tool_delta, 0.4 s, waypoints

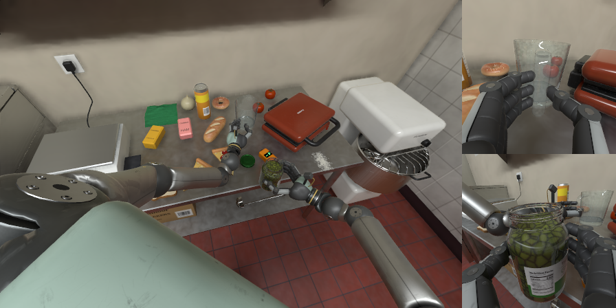R 162 636 413, -78 3 62, 62 0 78, 76, tips 0 -48 145, 23 45 147, 0 46 146, -23 46 146. L 51 655 701, 24 4 97, 97 1 -24, 16, tips 0 19 144, 23 -14 146, 0 -14 146, -23 -14 146. Camera 1523, 0 78 63, 100 0 0

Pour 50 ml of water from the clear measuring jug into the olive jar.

R503500500500500500486t500536492i500480498m500480498r500480498 L499500500500498500485t500473487i500517492m500517492r500515494
